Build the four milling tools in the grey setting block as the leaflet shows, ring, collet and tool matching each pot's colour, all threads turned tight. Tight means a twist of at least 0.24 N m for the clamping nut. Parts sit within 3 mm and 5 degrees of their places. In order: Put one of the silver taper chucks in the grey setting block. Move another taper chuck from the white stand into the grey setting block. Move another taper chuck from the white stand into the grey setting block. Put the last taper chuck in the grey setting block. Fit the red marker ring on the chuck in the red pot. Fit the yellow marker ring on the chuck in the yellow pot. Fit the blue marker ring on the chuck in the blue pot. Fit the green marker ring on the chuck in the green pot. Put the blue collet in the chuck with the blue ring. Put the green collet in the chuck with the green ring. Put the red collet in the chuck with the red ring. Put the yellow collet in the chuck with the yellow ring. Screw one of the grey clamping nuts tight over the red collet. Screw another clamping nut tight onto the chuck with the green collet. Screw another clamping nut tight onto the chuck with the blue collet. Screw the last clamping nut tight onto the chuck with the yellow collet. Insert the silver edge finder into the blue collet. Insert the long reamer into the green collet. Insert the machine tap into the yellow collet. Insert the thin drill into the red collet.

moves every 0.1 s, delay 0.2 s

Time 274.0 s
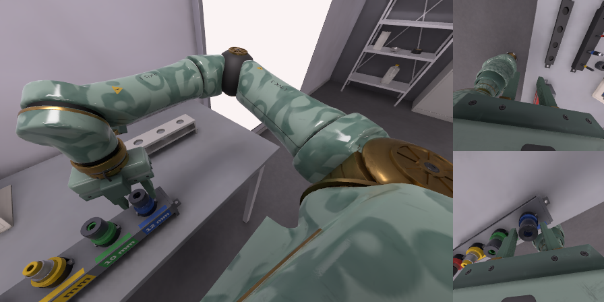C546 R450583290499600500583500555047e503530339 L392569195500600500432500573035e404543130 E454546

R500499500500445501500
R500500500500445501500
R501499500500445500500
R501499500500445500500
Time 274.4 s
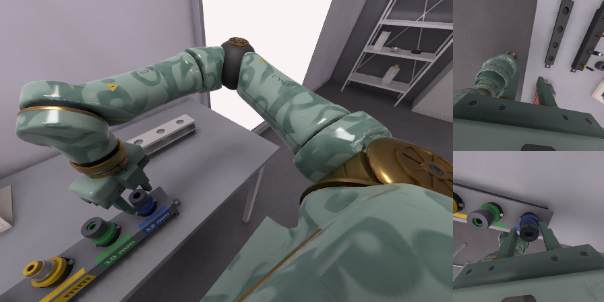C546 R450583290499600500517500598047e504527338 L392569195500600500432500573035e404543130 E454546

R500499500500445500500
R501500500500445500500
R500499500500445501500
R500500500500444501500
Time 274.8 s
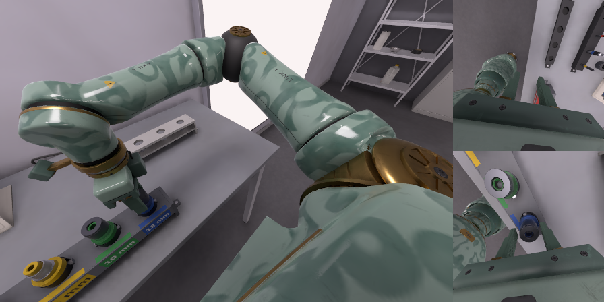C546 R450583290500600500449500586047e504522337 L392569195500600500432500573035e404543130 E454546

R501499500501445500500
R501499499501445500500
R500499499500445500500
R500500500500445500500
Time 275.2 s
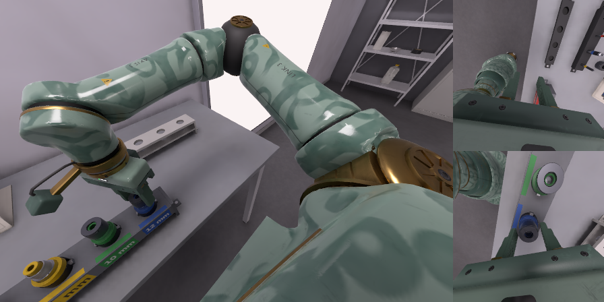C546 R450583291499600500401499511047e505519336 L392569195500600500432500573035e404543130 E454546

R500500500500446500500
R501499500500444500500
R501499500500445500500
R501500500501447500500
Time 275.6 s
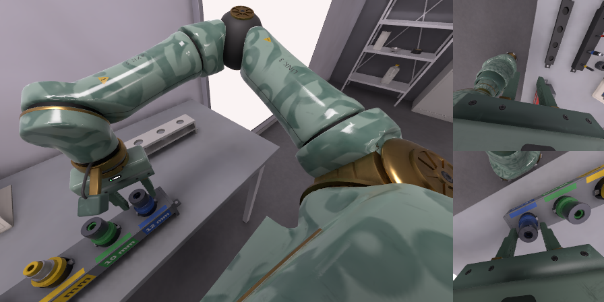C546 R450583290499600500424499435047e505516336 L392569195500600500432500573035e404543130 E454546

R500500500501458500500
R500499500500471500500
R500499500500485500500
hold
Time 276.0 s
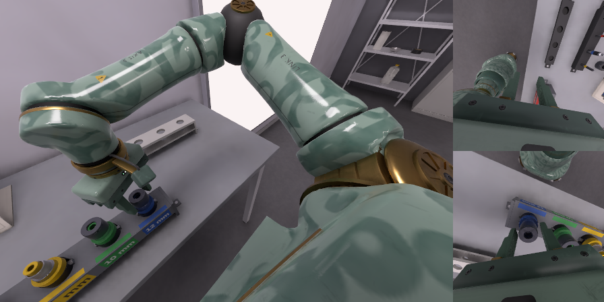C546 R450583290499600500482500402047e505514335 L392569195500600500432500573035e404543130 E454546

R501500499500499500500
R501500499500500500460
R500500500500500500460
R500499500500500500460
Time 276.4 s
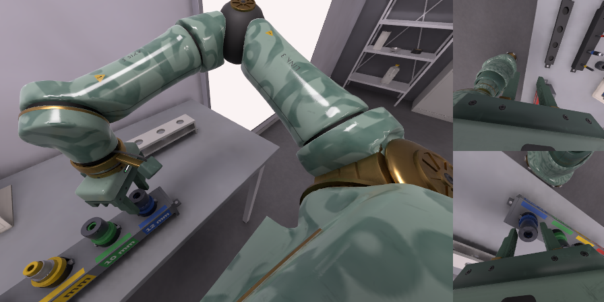C546 R450583290499600500501500400047e505513335 L392569195500600500432500573035e404543130 E454546

R501500499500500500490
R501500499500500500490
R501500499500500500490
hold
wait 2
